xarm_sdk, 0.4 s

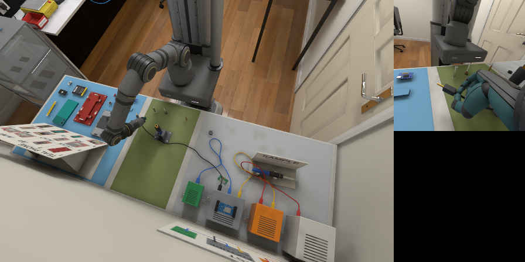R 374 -124 42, -37 -35 -86, -68 73 0, 0, tips 15 33 90, 16 46 91, 5 37 53. Base. Camera 661 340 900, -34 -17 -92, -31 95 -7
arm.set_servo_cartesian([374.3, -124.1, 42.5, -179.8, -31.0, -137.0])
arm.set_gripper_position(0)
arm.move_thumb(14.8, 32.9, 90.1)
arm.move_index(15.6, 46.1, 91.3)
arm.move_middle(5.5, 37.3, 53.4)
base.move(0.0, 0.0, 0.0)

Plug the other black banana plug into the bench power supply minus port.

arm.set_servo_cartesian([404.8, -103.6, 88.1, -177.4, -26.8, -151.9])
arm.set_gripper_position(3)
arm.move_thumb(15.7, 39.1, 86.8)
arm.move_index(16.6, 40.4, 88.0)
arm.move_middle(5.4, 36.8, 54.0)
base.move(0.1, -0.2, 0.0)
